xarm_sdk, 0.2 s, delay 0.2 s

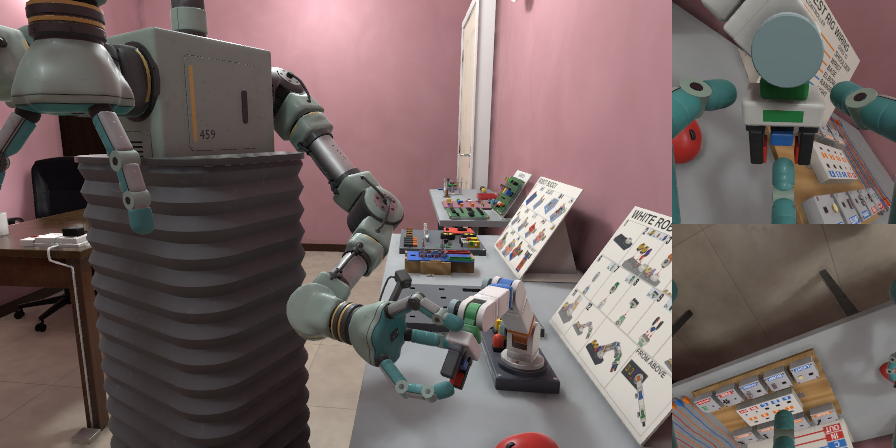R 329 -381 349, 0 0 -100, 49 87 0, 142, tips 0 -82 147, 71 41 147, -71 41 147. L 580 -79 146, 100 -8 1, -2 -22 98, 71, tips 0 43 146, 38 -22 146, -38 -22 146. Base. Camera 763 -602 413, -56 81 -18, 82 57 -2
right.set_servo_cartesian([329.1, -381.1, 348.8, 180.0, -0.2, 150.6])
right.set_gripper_position(850)
right.move_thumb(0.0, -81.8, 146.7)
right.move_index(70.7, 40.8, 146.7)
right.move_middle(-70.7, 40.8, 146.7)
left.set_servo_cartesian([579.6, -79.0, 145.6, 89.6, -12.8, 85.4])
left.set_gripper_position(428)
left.move_thumb(0.0, 43.1, 146.0)
left.move_index(38.5, -21.6, 146.4)
left.move_middle(-37.9, -22.4, 146.1)
base.move(0.0, 0.0, 0.0)

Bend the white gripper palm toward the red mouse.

right.set_servo_cartesian([329.0, -381.0, 348.9, 180.0, -0.2, 150.6])
left.set_servo_cartesian([533.3, -72.2, 148.7, 89.6, -12.8, 85.4])
left.set_gripper_position(421)
left.move_thumb(0.0, 42.4, 146.0)
left.move_index(37.6, -21.3, 146.3)
left.move_middle(-37.8, -22.2, 146.1)
